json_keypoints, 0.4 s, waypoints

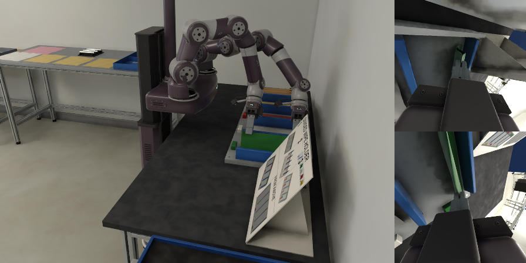R 346 -160 945, -1 -62 -78, -1 -78 62, 2. L 538 -160 947, 0 -62 -78, -1 -78 62, 2. Base. Camera 455 -1453 1567, -23 87 -44, 97 26 0
{"right": {"points": [346.8, -85.8, 1039.1, 345.9, -151.6, 938.1, 345.7, -169.1, 952.0]}, "left": {"points": [537.8, -85.7, 1040.9, 537.3, -168.9, 953.7, 537.7, -151.3, 939.8]}, "base": [0.0, 0.0, 0.000]}

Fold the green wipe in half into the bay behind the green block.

{"right": {"points": [347.1, -62.6, 1018.1, 345.9, -127.5, 916.6, 345.8, -145.2, 930.4]}, "left": {"points": [538.6, -62.4, 1019.7, 538.6, -143.8, 931.1, 538.7, -128.0, 918.8]}}
